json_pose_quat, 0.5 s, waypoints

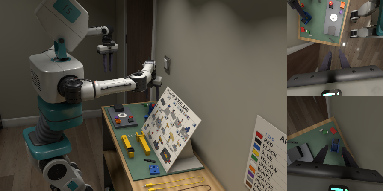R 633 -24 922, 25 21 -95, 66 -75 0, 58. L 431 201 1074, 0 0 -100, -100 -7 0, 30. Base. Camera -361 -1463 1706, 50 77 -40, 85 -53 3
{"right": {"position": [0.633, -0.024, 0.922], "rotation": [0.056, -0.923, -0.346, -0.155], "gripper": 0.058}, "left": {"position": [0.431, 0.201, 1.074], "rotation": [0.002, 0.732, -0.681, 0.001], "gripper": 0.030}, "base": [0.000, 0.000, 0.000]}

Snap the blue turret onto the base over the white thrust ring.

{"right": {"position": [0.637, -0.025, 0.863], "rotation": [0.058, -0.926, -0.334, -0.163]}, "left": {"position": [0.430, 0.200, 1.073], "rotation": [0.000, 0.732, -0.681, 0.000]}}
